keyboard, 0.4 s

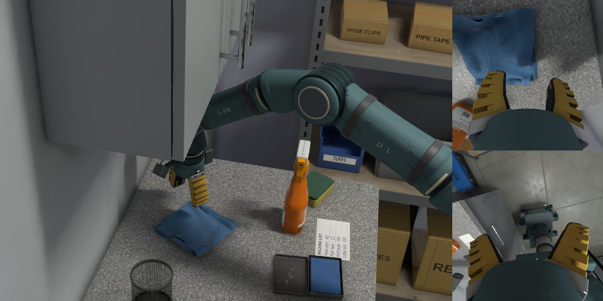R 714 810 1202, 0 100 0, 95 0 -31, 87. L -39 997 1212, 0 100 0, -61 0 80, 62. Camera 1058, 3 59 81, 100 -5 0

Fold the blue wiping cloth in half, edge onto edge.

L> d4 f1 w2 q16 x2
